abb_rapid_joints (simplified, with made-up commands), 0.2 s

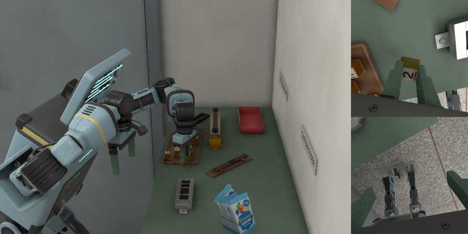R joints 157 39 -86 105 -54 107 -106, 399 -166 246, 0 0 -100, 0 -100 0, 110. L joints 140 44 -97 107 -74 93 48, 485 204 77, -1 0 -100, -24 -97 0, 21. Torso joints 366. Base. Camera 999 -1322 960, -31 86 -40, 94 33 -3
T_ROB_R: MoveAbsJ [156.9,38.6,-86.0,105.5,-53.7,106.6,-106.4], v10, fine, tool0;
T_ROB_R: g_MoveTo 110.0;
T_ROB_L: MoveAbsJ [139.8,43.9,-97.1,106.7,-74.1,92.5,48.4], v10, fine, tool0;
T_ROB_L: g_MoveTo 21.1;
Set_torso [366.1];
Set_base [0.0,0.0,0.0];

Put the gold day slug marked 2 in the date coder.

T_ROB_R: MoveAbsJ [156.8,38.6,-86.1,105.6,-53.7,106.5,-106.4], v10, fine, tool0;
T_ROB_L: MoveAbsJ [137.1,37.2,-94.4,102.3,-75.1,93.3,27.1], v300, fine, tool0;
T_ROB_L: g_MoveTo 0.4;
Set_base [-0.3,0.2,0.0];
